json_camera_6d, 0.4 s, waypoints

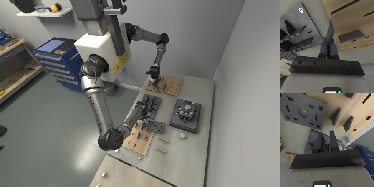R 34 207 1035, 14 63 76, -96 28 -6, 18. L 144 -86 1229, 12 63 77, 83 -49 27, 6. Base. Camera 1022, -13 -63 -76
{"right": {"position": [0.034, 0.207, 1.035], "rotation": [0.251, 0.722, -0.644, -0.958, 0.280, -0.059], "gripper": 0.018}, "left": {"position": [0.144, -0.086, 1.229], "rotation": [-0.547, -0.604, 0.580, 0.828, -0.493, 0.267], "gripper": 0.006}, "base": [0.000, 0.000, 0.000]}

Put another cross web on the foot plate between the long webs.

{"right": {"position": [-0.012, 0.286, 0.995], "rotation": [-0.292, 0.759, -0.581, -0.946, -0.142, 0.290], "gripper": 0.018}, "left": {"position": [0.098, -0.024, 1.170], "rotation": [-0.878, -0.290, 0.381, 0.463, -0.719, 0.519], "gripper": 0.000}, "base": [0.000, 0.000, 0.000]}
